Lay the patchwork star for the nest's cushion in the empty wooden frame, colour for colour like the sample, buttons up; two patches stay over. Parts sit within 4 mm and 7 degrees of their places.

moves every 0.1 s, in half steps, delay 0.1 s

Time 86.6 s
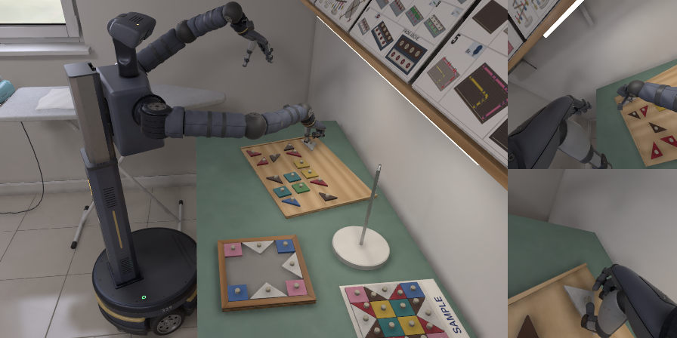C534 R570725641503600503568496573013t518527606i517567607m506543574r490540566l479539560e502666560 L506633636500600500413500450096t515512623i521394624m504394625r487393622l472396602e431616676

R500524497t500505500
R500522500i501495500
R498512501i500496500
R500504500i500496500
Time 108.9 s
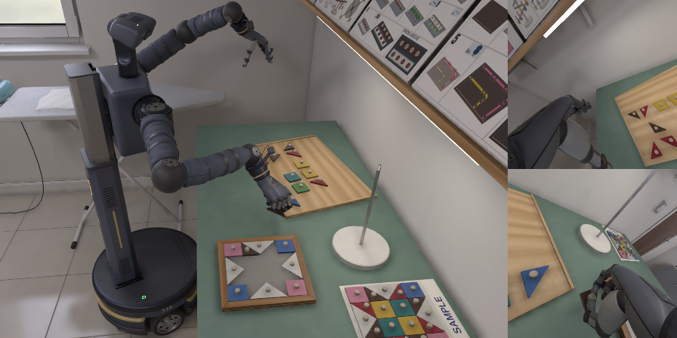C534 R525720507503600498582496442003t518533606i519557608m507545563r490542556l478542551e443657469 L506633636500600500413500450096t515512623i521394624m504394625r487393622l472396602e431616676

R496500395499506498500e441500487
R494500396e448502492
R496500398500504500500e455502494
R496500395500504500500e463500497
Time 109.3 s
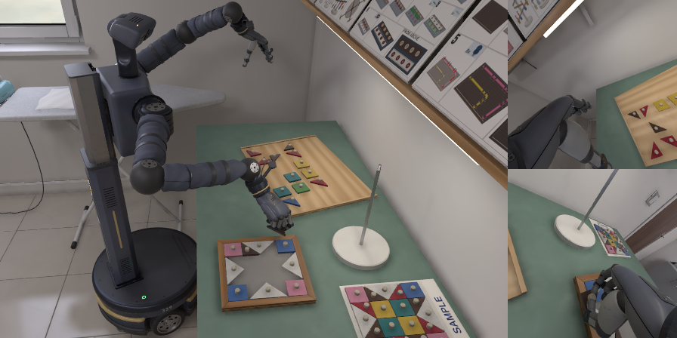C534 R524720485503600497580496440003t518533606i519557608m507545563r490542556l478542551e430657467 L506633636500600500413500450096t515512623i521394624m504394625r487393622l472396602e431617676

R496500395500506500500e472498498
R496498395499506498500e479498497
R496498395499504498500e485500498
R496500398499504498500
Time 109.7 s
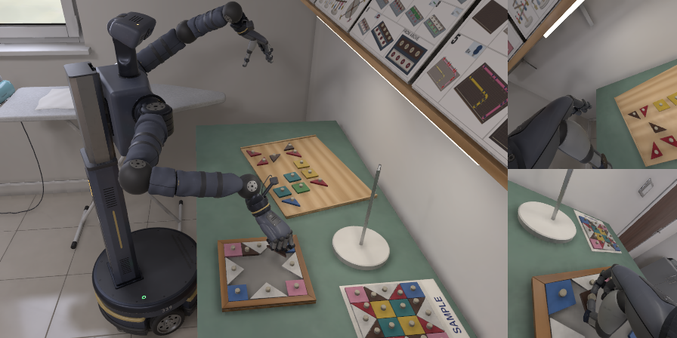C534 R523720462503600497578496437003t518533606i519557608m507545563r490542556l478542551e424657466 L506633636500600500413500450096t515512623i521394624m504394625r487393622l472396602e431616676

R496502408500504500500
R497508423500504500500
R498514446
R498520467
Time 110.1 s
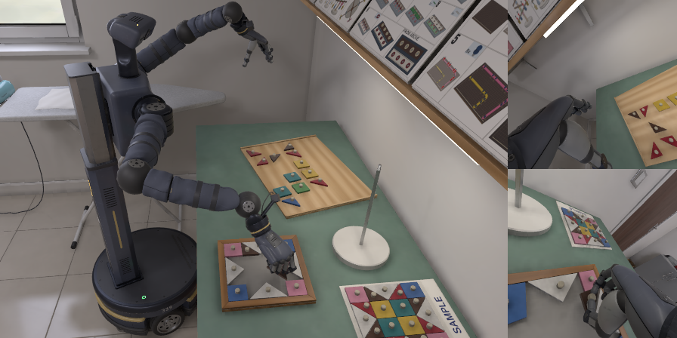C534 R523721442503600498576496435003t518533606i519557608m507545563r490542556l478542551e424656466 L506633636500600500413500450096t515512623i521394624m504394625r487393622l472396602e431616676

R498518486
R499514496
hold
hold
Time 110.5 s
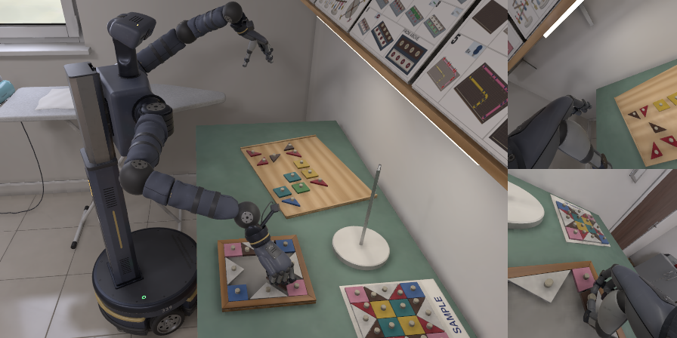C534 R522724437503600497576496435003t518533606i519557608m507545563r490542556l478542551e425657466 L506633636500600500413500450096t515512623i521394624m504394625r487393622l472396602e431616676

hold
hold
R500502500500504500500
R500504500500506500500
R500508500
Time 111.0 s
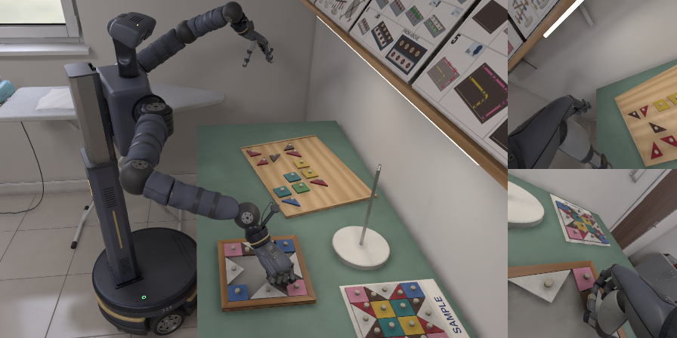C534 R522725437503600497575496434003t518533606i519557608m507545563r490542556l478542551e425657466 L506633636500600500413500450096t515512623i521394624m504394625r487393622l472396602e431616676

R500510500
R500510500
R500510500
R502508496
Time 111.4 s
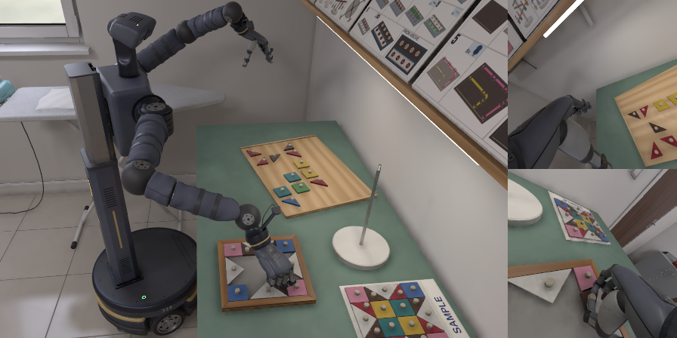C534 R523727437503600497574496433003t518533606i519557608m507545563r490542556l478542551e426657466 L506633636500600500413500450096t515512623i521394624m504394625r487393622l472396602e431616676

R502504493
R503502492
R502502493
R502502496
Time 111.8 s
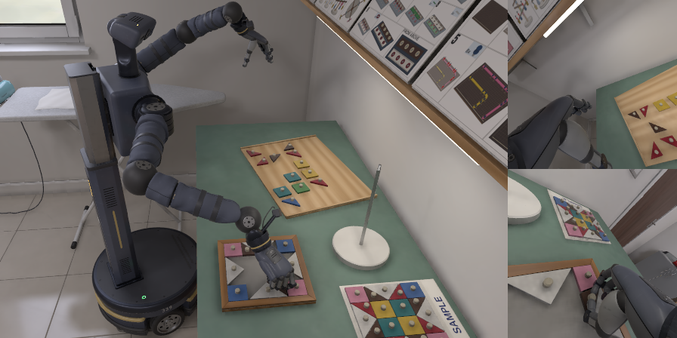C534 R523728436503600497574496433003t518533606i519557608m507545563r490542556l478542551e427657466 L506633636500600500413500450096t515512623i521394624m504394625r487393622l472396602e431616676

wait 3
Rt500503499i500497498
R500500500t500501500i500499500
R500498500t500498500i500501500
R500496500t500497500i500503500
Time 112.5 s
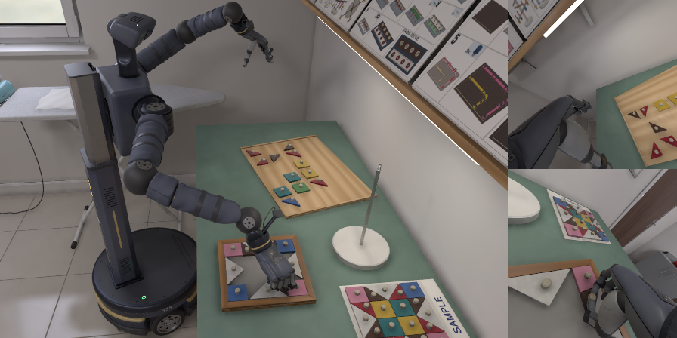C534 R523728436503600497574496433004t517533607i518558609m507545563r490542556l478542551e427657466 L506633636500600500413500450096t515512623i521394624m504394625r487393622l472396602e431616676

R500490500t500496500i500504500
R500482500t500493500i499508499m500499503r500499502l500499501e494502500
R500476506t500497500m500499506r501497503l500500503e492504499
R499474517500498500500m500500506r500499506l501498505
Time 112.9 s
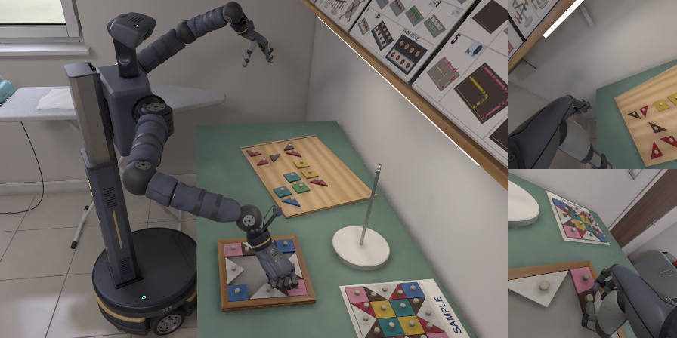C534 R523725436503600497574496433013t517527607i518565608m507544565r490541557l478541552e427657466 L506633636500600500413500450096t515512623i521394624m504394625r487393622l472396602e431616676

R497480540500492500500i500501500m500500506r500500504l500499503
R497488564500486500500m500500505r500499503l501498504
R497494585500476500500m500500504r500500502
R496498599500468500500r500500502l501499503
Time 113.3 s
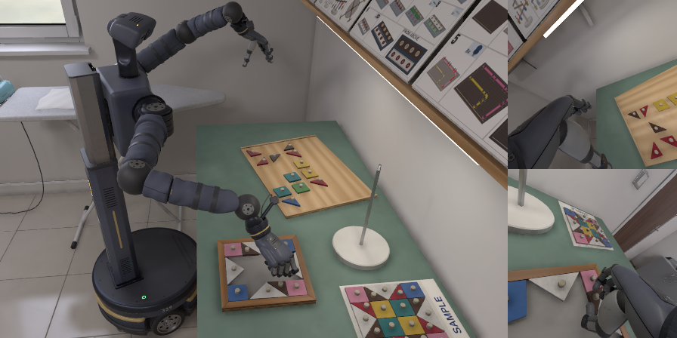C534 R523722446504600497579495439013t518527607i518567608m507544572r490539563l478539557e423657466 L506633636500600500413500450096t515512623i521394624m504394625r487393622l472396602e431616676

R496500605500466500500r500500502e480502499
R496500605500466500500m500500501r500500502
R496500605501466502500
R496500605501464502500r500501501
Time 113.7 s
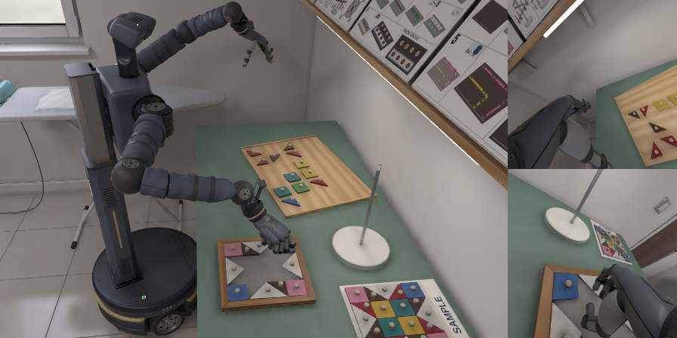C534 R522722468504600497592495460013t518527607i518567608m507544574r490540565l479539559e420656466 L506633636500600500413500450096t515512623i521394624m504394625r487393622l472396602e431616676

R495498607503464500500e506500500
R494500606502464499500e511502501
R496500605500466500500e518500500
R494500603500466500500e521500500
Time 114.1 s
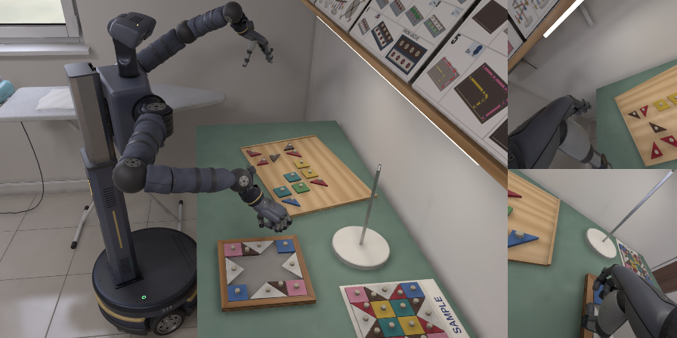C534 R521722491505600499599495486013t518527607i518567608m507544574r490540566l479539559e421656466 L506633636500600500413500450096t515512623i521394624m504394625r487393622l472396602e431616676

R496500605501466502500e530502501
R496500605501464502500e535500501
R496500605501464502500e541502501
R496500605500466500500
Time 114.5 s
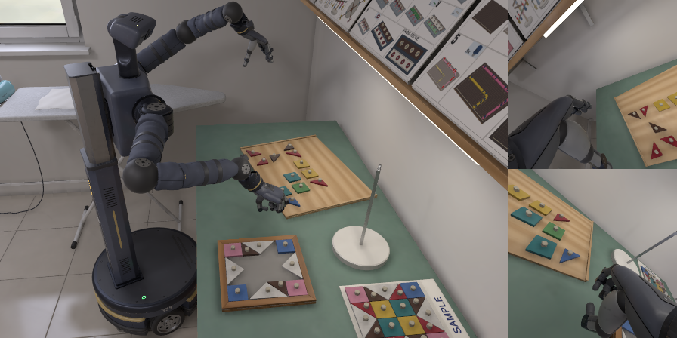C534 R520722513504600500599496512013t518527607i518567608m507544574r490540566l479539559e427656466 L506633636500600500413500450096t515512623i521394624m504394625r487393622l472396602e431616676

R496500605502466499500
R496500605503466500500
R496500605501466502500
R496498605500464500500
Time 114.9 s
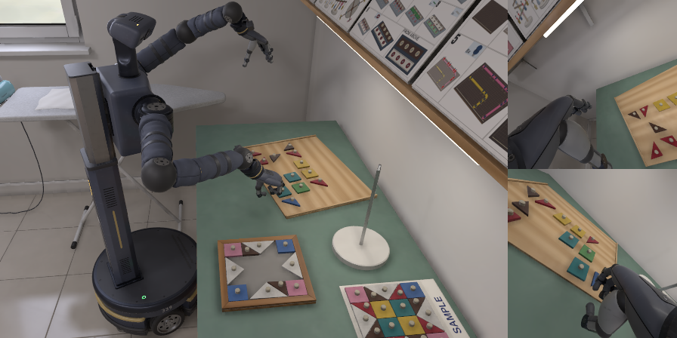C534 R519722536504600502593496536013t518527607i518567608m507544574r490540566l479539559e439656468 L506633636500600500413500450096t515512623i521394624m504394625r487393622l472396602e431616676

R496500605500464500500
R496500605500466500500
R496500605502466499500
R494498603502466499500
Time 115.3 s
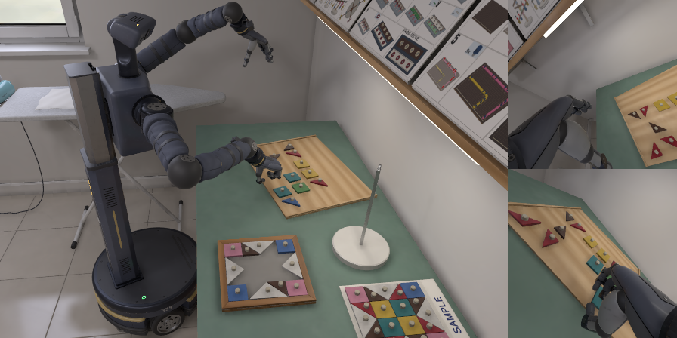C534 R517722559504600502580496559013t518527607i518567608m507544574r490540566l479539559e455657474 L506633636500600500413500450096t515512623i521394624m504394625r487393622l472396602e431616676

R494498603500466500500
R496500605500466500500
R496502605501466502500e578504562
R496502602501466502500e575500568
